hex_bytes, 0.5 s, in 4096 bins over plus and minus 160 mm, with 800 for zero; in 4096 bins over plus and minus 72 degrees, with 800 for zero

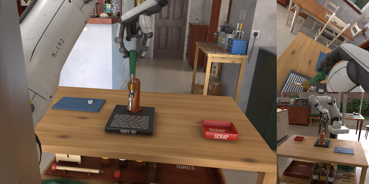R -12 154 840, 0 100 -2, -96 0 27, 34, tips 21 39 176, 33 94 178, 9 94 178, -14 57 88, -31 56 81. Camera 443, 1 34 94, 100 -3 0

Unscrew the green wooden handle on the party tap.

82280F7ED7FA805CAEC148008008008008008008008008008017FF836800800800
